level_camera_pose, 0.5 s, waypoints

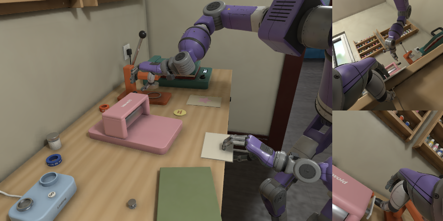R -130 346 900, -53 82 22, -76 -57 31, 36, tips 15 21 124, 21 73 125, 4 72 125, -12 73 122. L 205 499 633, -73 54 42, 47 84 -27, 41, tips 15 -20 124, 21 -76 126, 4 -76 126, -12 -75 122. Camera 1248, -2 47 88, 100 4 0
R467586475447582522424443531036t500500500i500500500m500500500r500500500 L551625408427554542547584473041t500500500i500500500m500500500r500500500

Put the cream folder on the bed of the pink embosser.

R467586475447582522424443531037m500501500 L550623409429558540551581471035i500506499m500506499
